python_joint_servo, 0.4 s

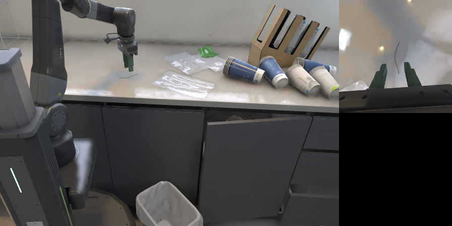R joints 27 27 85 0 67 34, 448 -267 852, 0 0 -100, 88 48 0, 36. Torso joints 276. Camera -759 -367 1422, 82 -6 -57, -7 -100 1
arm.servo_j([0.464, 0.477, 1.490, 0.003, 1.174, 0.602])
arm.gripper.move(0.036)
torso.move(0.276)

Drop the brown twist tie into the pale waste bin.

arm.servo_j([0.466, 0.500, 1.517, 0.003, 1.123, 0.600])
